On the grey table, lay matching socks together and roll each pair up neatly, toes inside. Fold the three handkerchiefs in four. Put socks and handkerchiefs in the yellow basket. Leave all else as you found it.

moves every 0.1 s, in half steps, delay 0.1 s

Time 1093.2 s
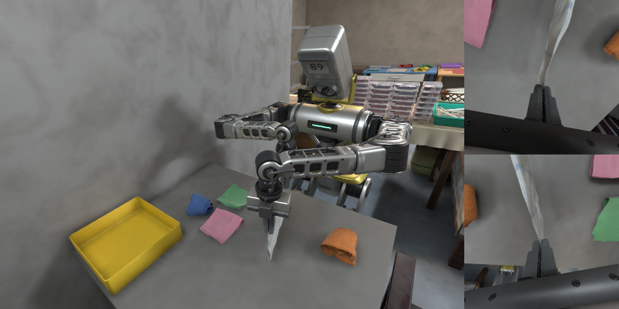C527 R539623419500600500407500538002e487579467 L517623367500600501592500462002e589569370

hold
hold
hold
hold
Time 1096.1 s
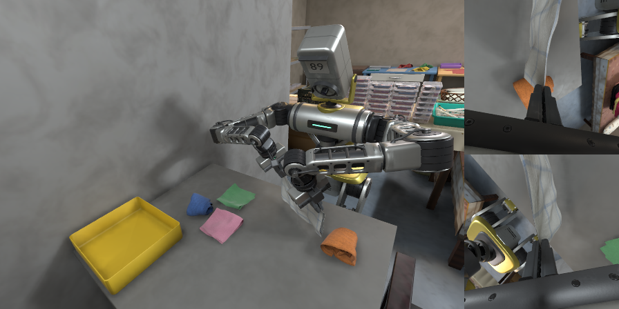C527 R542625441543589517417546470002e480593490 L561624388543589516584454530002e606564362

R500502504501492494500 L517502510501490492500
R500502502500496496500 L508500505500496496500
L502500502
R500500500
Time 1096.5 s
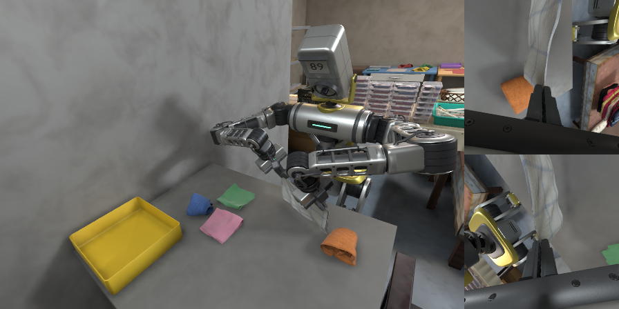C527 R542625442546587520421550465002e480595490 L564625390546586520579450534002e608565361

hold
hold
hold
hold
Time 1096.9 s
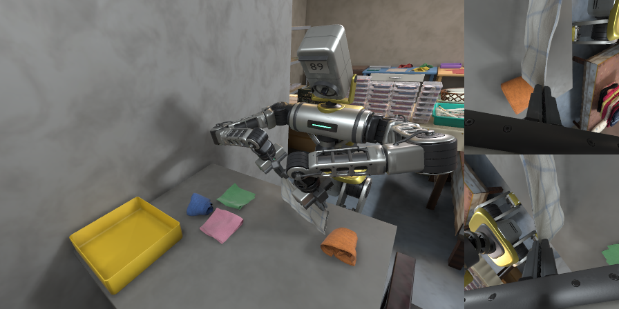C527 R542625442546587520421550466002e480595490 L564625390546586520579450534002e607565361

hold
hold
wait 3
R498502500 L498502500
R494506497 L494506497
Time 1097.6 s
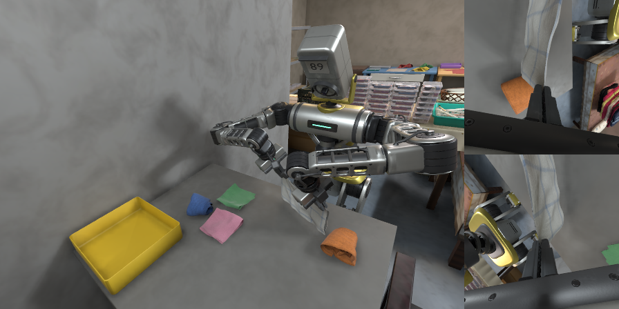C527 R542625442546587520421550466002e480595490 L564625390546586520579450534002e607565361

R486512495 L486512495
R481516492 L481518492
R479516492 L479518490
R477516492 L477518490
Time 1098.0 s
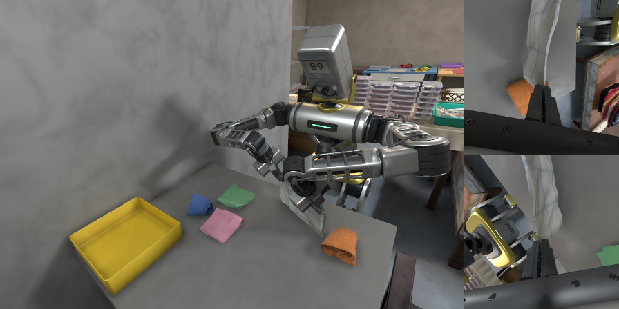C527 R539628440546587520421550466002e480596491 L561628389546586520579450534002e605567362

R477514490500500502500 L477514490500500502500
R477514490 L477514490
R477512488 L475512489
R475512489 L475512489
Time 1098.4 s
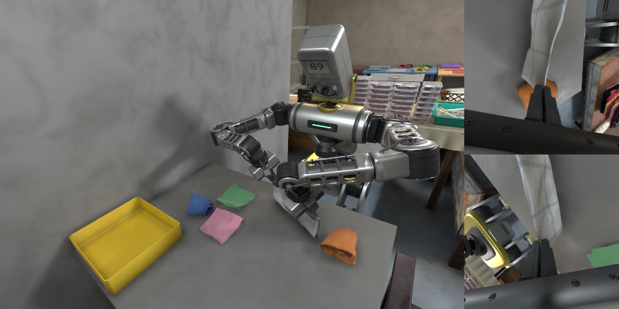C527 R534631438545587520420550466002e480597492 L556631387546587520580450534002e601569363

R475512489 L475512489e477502512
R477514490 L477514490
R477516490 L477514492
R479518490 L479518492
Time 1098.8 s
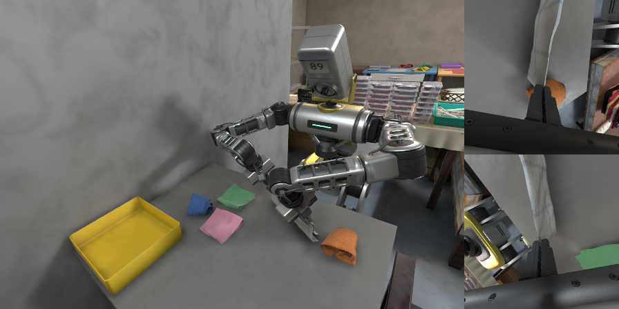C527 R528634436545587520420550466002e480598492 L551634384546587520580450534002e596570365

R479518492 L481518492
R481518492 L481518490
R481518492 L479520490
R481520490 L479520490
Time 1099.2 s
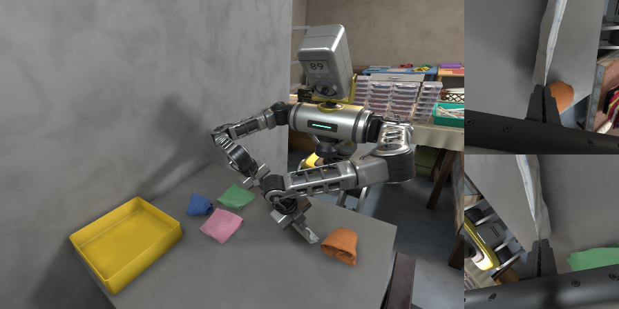C527 R524638434545587520420550466002e480599492 L546638383546587520580450534002e592574368

R479520490 L481520492
R481520492 L481520492498500502500
R481520492500500502500 L481520492
R481522492 L481522492
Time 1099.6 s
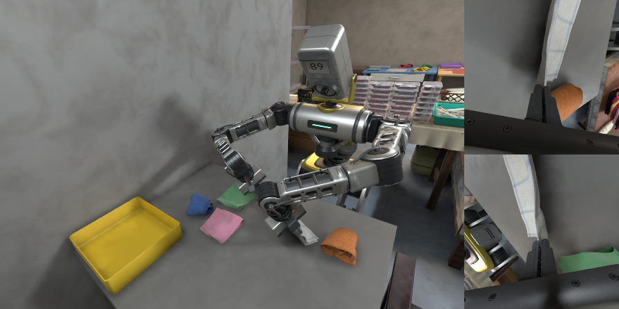C527 R520642432545587520420550466002e481600492 L542642381545587519580451535002e588577370

R481522492 L481522492500500502500
R481520492498500502500 L481520492
R481520492 L483520492498500502500
R483520492500500502500e500498496 L483520492
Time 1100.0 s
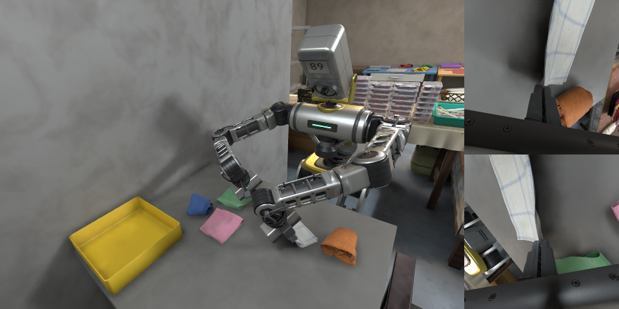C527 R516646431544587520420548465002e481601491 L538646379544587519580451535002e584581373

R481520490500500502500 L481520490500500502500
R479518490 L479520490500500502500
R479520492498500502500 L477520490
R481518492 L479518492498500502500
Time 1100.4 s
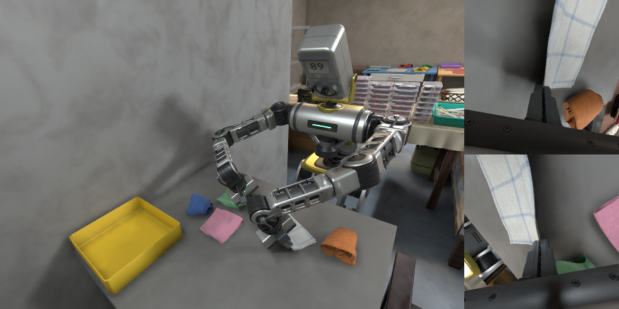C527 R511651428543588519419547465002e482602490 L534651377543588519581453535002e579584378

R485512492 L484512494
R490506495 L490506495
R494502497
hold
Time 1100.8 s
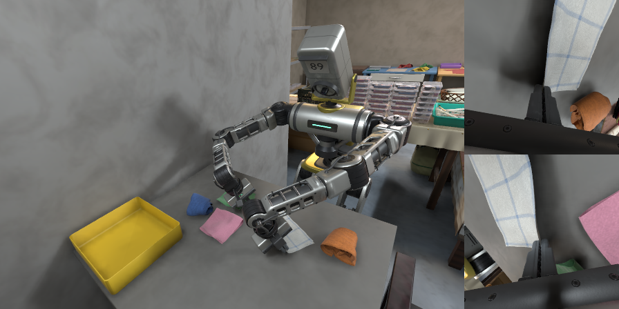C527 R508653427543588519419547465002e482602489 L531653376543588518581453535002e575588383

L500500500
hold
R500500500500500500520 L498500500500500500520
R496498498500500502500 L494498497500498504500
R488496495500500504500 L488496495497498508500
